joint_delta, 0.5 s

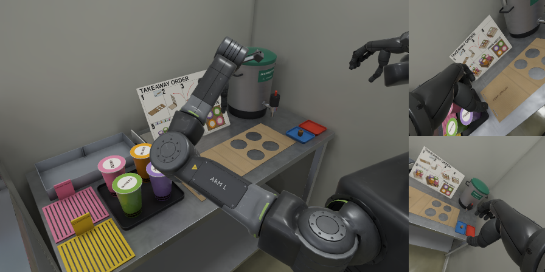R joints 6 115 34 117 102 -63 37, 416 -310 427, 25 5 -97, 96 10 26, 60, tips 15 9 124, 21 83 125, 4 84 125, -12 84 122, -27 89 109. L joints 96 30 -58 89 59 -101 50, 569 141 335, 0 -3 -100, -100 -2 0, 42, tips 15 -4 125, 16 -77 109, 6 -44 74, -10 -40 66, -21 -39 60. Torso joints 263. Base. Camera -142 514 748, 75 -35 -56, -42 -91 0

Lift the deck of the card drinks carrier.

R561077477603231483308483t500511500i500491500m500490500r500491500l500488500 L424435462477415576582484t500488489i501506498m500500500r500500500l500500500 B500500500
